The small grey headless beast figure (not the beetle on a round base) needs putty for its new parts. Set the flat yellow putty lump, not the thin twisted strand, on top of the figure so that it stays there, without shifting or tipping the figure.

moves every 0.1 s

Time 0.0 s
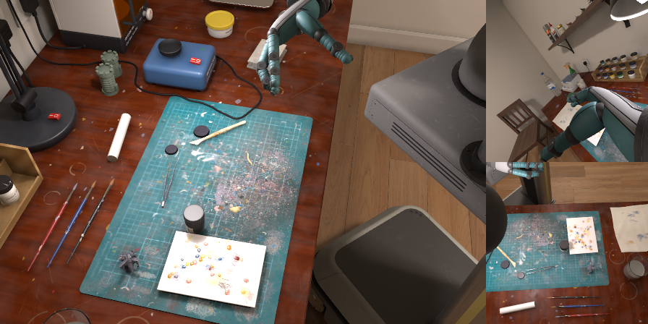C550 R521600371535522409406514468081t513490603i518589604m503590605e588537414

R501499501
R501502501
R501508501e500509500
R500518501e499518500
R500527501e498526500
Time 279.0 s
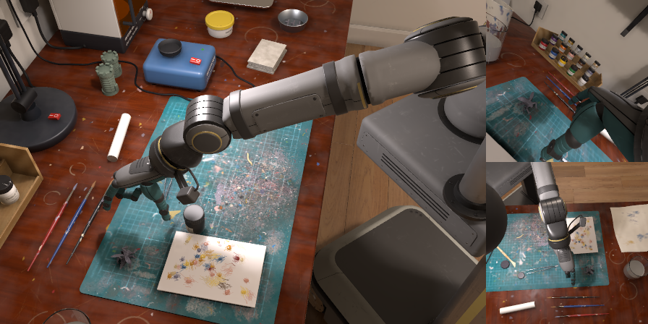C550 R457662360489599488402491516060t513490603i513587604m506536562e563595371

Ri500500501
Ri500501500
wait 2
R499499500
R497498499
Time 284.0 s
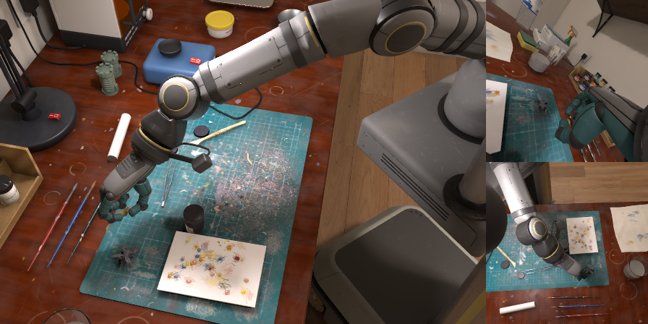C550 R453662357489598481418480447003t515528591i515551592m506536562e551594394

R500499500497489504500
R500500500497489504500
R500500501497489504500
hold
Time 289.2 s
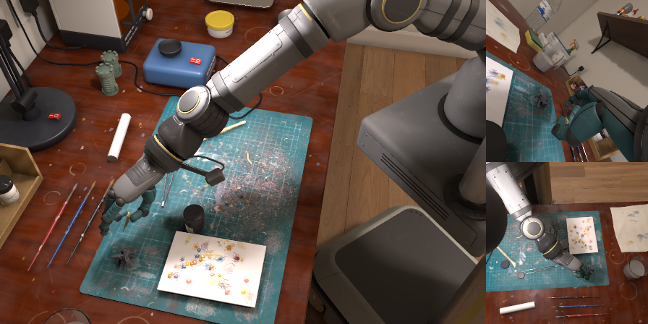C550 R452664357467594487428466440016t520528591i518577605m504537592e551591403

Rm500501502
Rm500501502
Rm500501502
Rm500501502
Rm500501502
Rm500501502
Rm500501502
Rm500501502
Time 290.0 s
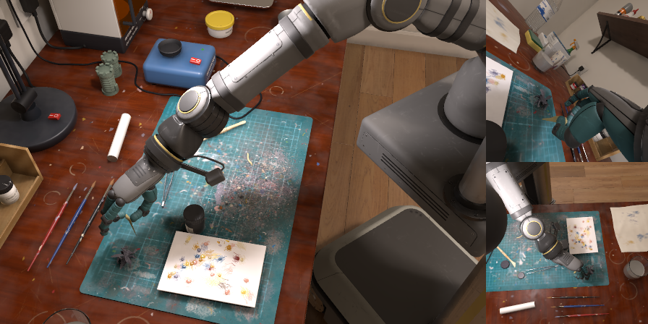C550 R452664357467594487428466440018t520528591i518577605m504540598e551591403

hold
Rm500501502
hold
Rm499501502
Rm499501502
hold
Rm500501502
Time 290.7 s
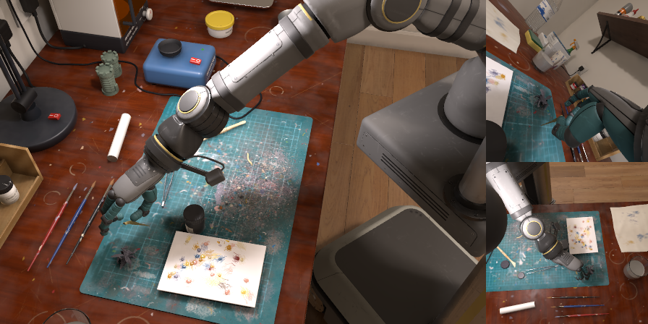C550 R452664357467594487428466440019t520528591i518577605m503542601e551591403

Rm500501502
Rm500502502
Ri500493500m501496497
Ri502496501m501496497
Ri502497501
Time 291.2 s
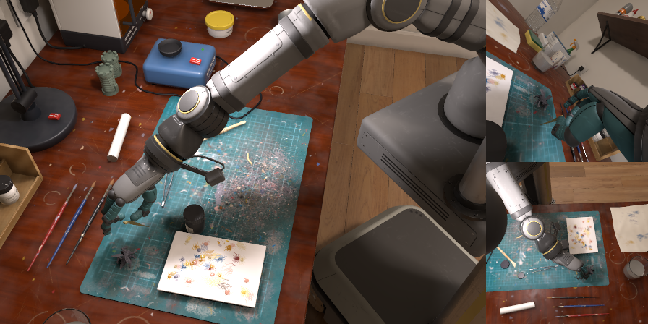C550 R452664357467594487428466440015t520528591i519572605m504539600e551591403

Ri501497501
Ri500497501
Ri500497501
Ri500496501
Ri500495500
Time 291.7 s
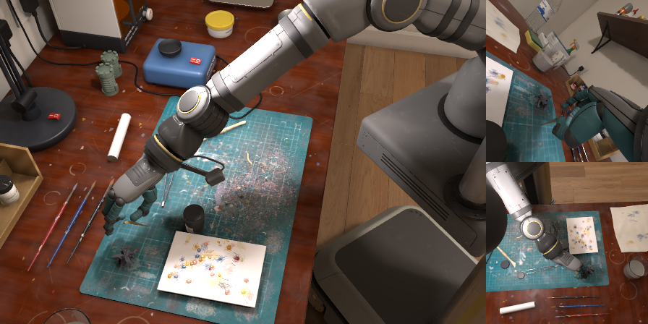C550 R452664357467594487428466440013t520528591i519568607m504539599e551591403

Ri499494500
Ri499494500
hold
Ri500495500
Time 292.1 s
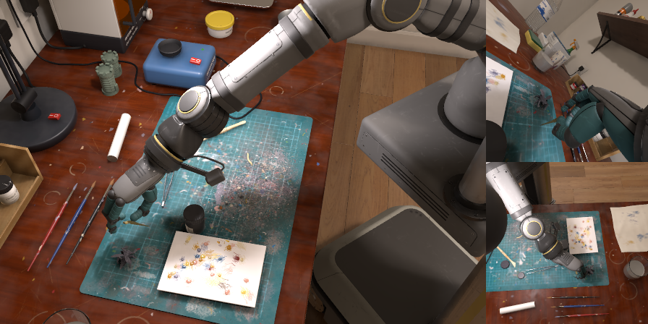C550 R452664357467594487428466440010t520528591i518561607m504539599e551591403

Ri500494500
Ri500494499
Ri499494499
R501500501500501499500i499494499
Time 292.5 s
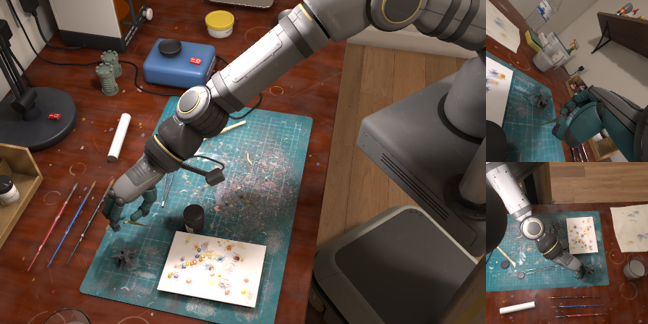C550 R452664357467594487428466440006t520528591i518554606m504539599e551591403

R501501501501503497500i500495499
R501501501502505495500
R500502501502506494500
R500501501502507493500
